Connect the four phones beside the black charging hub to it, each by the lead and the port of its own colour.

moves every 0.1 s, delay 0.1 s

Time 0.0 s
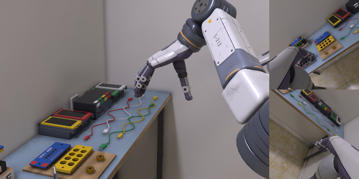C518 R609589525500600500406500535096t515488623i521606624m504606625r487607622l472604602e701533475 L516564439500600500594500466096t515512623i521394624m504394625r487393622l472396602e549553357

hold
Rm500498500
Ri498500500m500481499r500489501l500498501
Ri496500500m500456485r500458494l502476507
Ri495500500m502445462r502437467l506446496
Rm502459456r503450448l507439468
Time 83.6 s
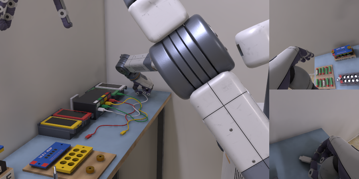C518 R511631626490594533596500529000t517538605i519554607m507544567r490541560l478540554e537571535 L451518411500600500600500502096t515512623i521394624m504394625r487393622l472396602e518526369

R499484493499486499500
R497490495499483499500t501503499i501497499
R494496497499482499500
R492497498498481499500
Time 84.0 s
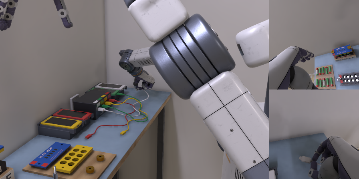C518 R510625623485594529588499547000t518538606i519553608m507544566r490542559l478540553e545561535 L451518411500600500600500502096t515512623i521394624m504394625r487393622l472396602e518526368

R491498498498481499500
R491499498499481499500
R491500498499481499500
R491500499499481500500
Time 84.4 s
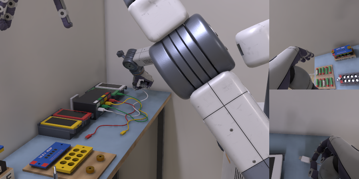C518 R506625622480595523573499568000t518538606i520553608m507544566r490542559l478540553e551558535 L451518411500600500600500502096t515512623i521394624m504394625r487393622l472396602e518526368

R492500499499481500500e512496500
R491501499499481499500
R490502499499482499500
R489504500499484500500
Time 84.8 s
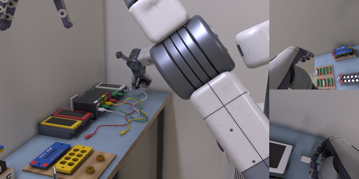C518 R502625622476596515553500585000t518538606i520553608m507544566r490542559l478540553e556557534 L451518411500600500600500502096t515512623i521394624m504394625r487393622l472396602e518526369

R492504500499490500500
hold
hold
hold
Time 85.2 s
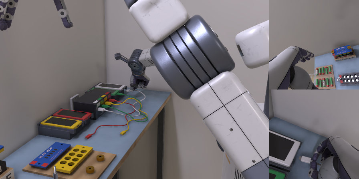C518 R500626621474596511543501590000t518538606i520553608m507544566r490542559l478540553e558559536 L451518411500600500600500502096t515512623i521394624m504394625r487393622l472396602e518526369

R499497500501504503500
R498495501501507505500
R497495501501506504500
R496498501
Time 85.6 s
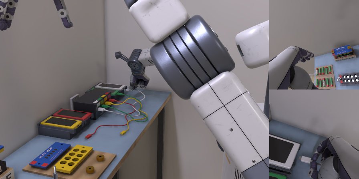C518 R499625622471595514548502588000t518538606i520553608m507544566r490542559l478540553e558558535 L451518411500600500600500502096t515512623i521394624m504394625r487393622l472396602e518526369

R495499502
R495501502
R494500502
R494500501
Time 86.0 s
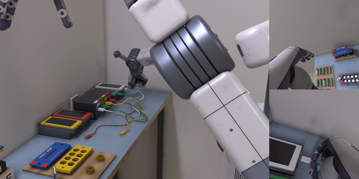C518 R497624622471595515549502587000t518538606i520553608m507544566r490542559l478540553e556559536 L451518411500600500600500502096t515512623i521394624m504394625r487393622l472396602e518526369

R495500500
Ri500496498
Rt500504498m500500499r500500499l501501499
Rt501505498i501495497m500501498r500501498
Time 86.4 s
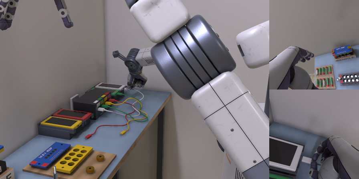C518 R496624623471595515549502587000t517538606i519554608m507544566r490542559l478540553e555560536 L451518411500600500600500502096t515512623i521394624m504394625r487393622l472396602e518526369

Rt501506497i501494496r500501498l500501498
Ri501493496m500501498r500501498
Rt501507497
hold
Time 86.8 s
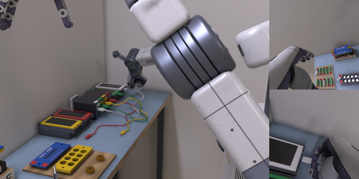C518 R496624623471595515549502587000t517538606i519554608m507545564r490543557l478541551e555560536 L451518411500600500600500502096t515512623i521394624m504394625r487393622l472396602e518526369

hold
Ri502492495
hold
hold
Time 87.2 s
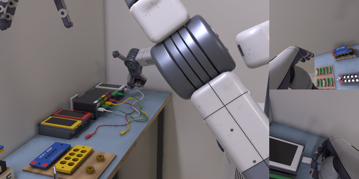C518 R496624623471595515549502587000t517539606i519554609m507545563r490543556l478541551e555560536 L451518411500600500600500502096t515512623i521394624m504394625r487393622l472396602e518526369

hold
hold
R501500500
R503500499501500501500
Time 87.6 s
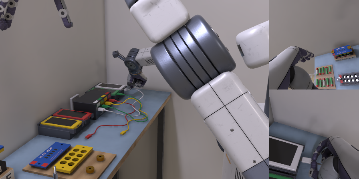C518 R496624622471595515549502587000t517539606i520554608m507545563r490543556l478541551e555560536 L451518411500600500600500502096t515512623i521394624m504394625r487393622l472396602e518526369

R504500499502499505500
R505500499503499510500t501505497i500494497r500500499
R505501500504499513500t501503498i500496498r500499500
R504501500504499513500i500496498m500499501r500499501l501500501
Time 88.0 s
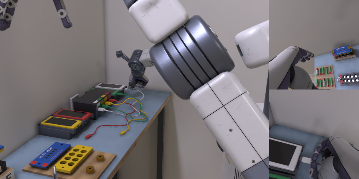C518 R497624622463591517548503588000t517538606i520554608m507545563r490543556l478541551e559558535 L451518411500600500600500502096t515512623i521394624m504394625r487393622l472396602e518526369

R502501500503499508500m500499502
Rr500500502l501500502
hold
hold
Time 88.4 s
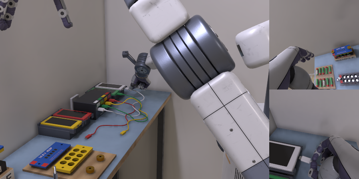C518 R498624622454586520547504588000t518539606i520552608m507544565r490542558l479541553e564556534 L451518411500600500600500502096t515512623i521394624m504394625r487393622l472396602e518526369

Rt500503499m500500501
Rt500504499i500497498m499500500r500500499
Ri500496498m500500499l500500499
R500500500500501499500i500497498e495497499
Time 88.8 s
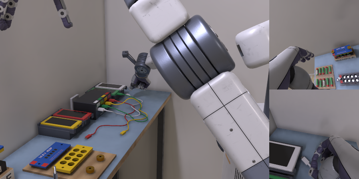C518 R498624622454587520547504588000t518540606i519552607m506544565r490542558l479541553e564556534 L451518411500600500600500502096t515512623i521394624m504394625r487393622l472396602e518526369

R499501500498506495500t500500499i500501499m500500502r500499501l501499501
R497502501496510492500t500494500i499507500m500498504r500499505l501497503
R496504501494513490500t500491502i499510501m500500506r500499504l500499504
R496505501494513489500t500492501i499509501m500500504r500497504l500499503
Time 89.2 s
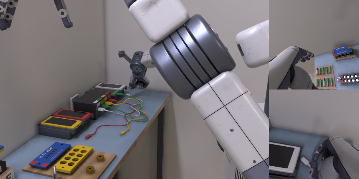C518 R497625623462590521555504584000t518537605i519556607m507543568r490541561l479539555e560556535 L451518411500600500600500502096t515512623i521394624m504394625r487393622l472396602e518526368

R497504501494513489500r500498503
R497504501494513490500m499500504r500500502l500500502
R497503501494512490500r500501503l500500502
R497504501495511491500m500500502r500501501
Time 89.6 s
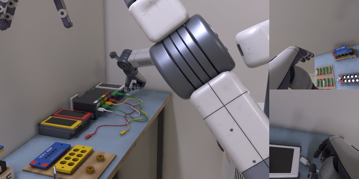C518 R497626623479596518569502572007t517531606i518563608m506543572r490540564l478539558e547563536 L451518411500600500600500502096t515512623i521394624m504394625r487393622l472396602e518526368

R498503500497507494500m500500501r500500501l501500502
hold
hold
R500499500500500500500
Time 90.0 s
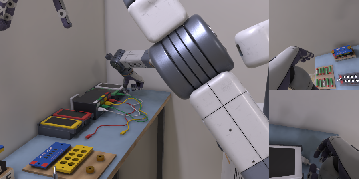C518 R497628623487598515575500566007t517531606i518563608m506543574r490540566l479539560e536569534 L451518411500600500600500502096t515512623i521394624m504394625r487393622l472396602e518526368

hold
hold
hold
R499507501
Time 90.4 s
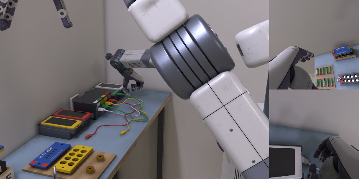C518 R496628623487598515575500566007t517531606i518563608m506543574r490540566l479539560e536569534 L451518411500600500600500502096t515512623i521394624m504394625r487393622l472396602e518526368

R498513501
R498516502
R499514502
R499512501
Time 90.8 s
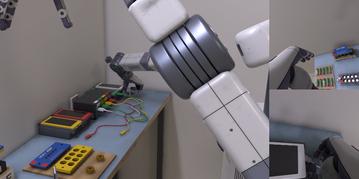C518 R496632623487598515575500566007t517531606i518563608m506543574r490540566l479539560e535571534 L451518411500600500600500502096t515512623i521394624m504394625r487393622l472396602e518526368

R500509500
R500506500
hold
Rt500500501
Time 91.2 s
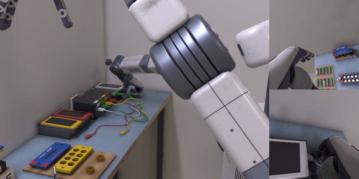C518 R496634624487598516575500566007t518531606i518563608m506543574r490540566l479539560e534573535 L451518411500600500600500502096t515512623i521394624m504394625r487393622l472396602e518526368

Rt500505501i500495500
hold
R500504501499501499500
Ri501495500
R501504501i501495500
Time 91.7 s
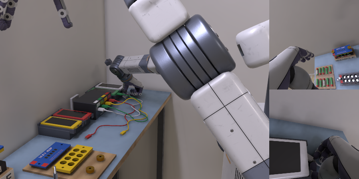C518 R496634623487598515575500566001t518535606i518559608m506543574r490540566l479539560e533573534 L451518411500600500600500502096t515512623i521394624m504394625r487393622l472396602e518526368

Rt500501500i501495500
Rt499497500i500495500
Ri500495500
Rt499500500i500499500
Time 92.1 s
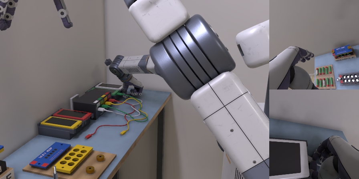C518 R496634624487598515576500565000t518536606i519554608m506543574r490540566l479539560e533574534 L451518411500600500600500502096t515512623i521394624m504394625r487393622l472396602e518526368

Rt500504499i500498498m500500499r500501499l500500498
Rt500505499m500500497r500500497
Rl500500497
Rm500500497r500500497
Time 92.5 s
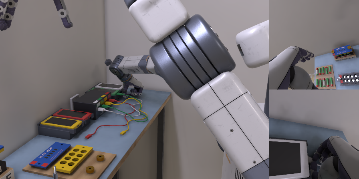C518 R496635624488598515576500565000t518536605i519552607m506543573r490540565l479539558e533574534 L451518411500600500600500502096t515512623i521394624m504394625r487393622l472396602e518526368

Rm500500497l500500498
hold
Rm500500498r500501498l500501498
R502501500
R504497499
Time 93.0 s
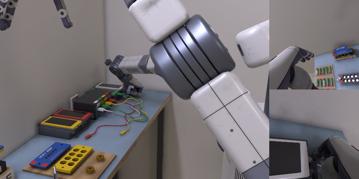C518 R496635624487598515576500565000t518536605i519552607m506543568r491541561l479540555e533574534 L451518411500600500600500502096t515512623i521394624m504394625r487393622l472396602e518526368

R507493498500496500500
R510490497500489500500i500497499e529477505
R510490497500484501500m500501499r499501499l500500499e535476505
R508489498500482501500m500501498
